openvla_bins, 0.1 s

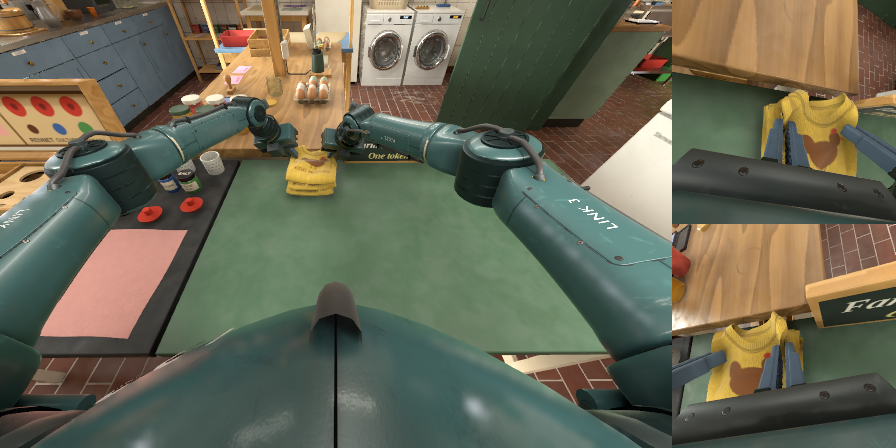R -12 -218 703, -31 5 95, 95 3 31, 6. L -135 -217 701, 30 17 94, 95 -6 -29, 6. Base. Head 0 50. Camera 464, 0 -64 -77

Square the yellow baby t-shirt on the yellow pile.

128 128 128 128 128 128 13 128 128 128 128 128 128 0 128 128 128 128 128
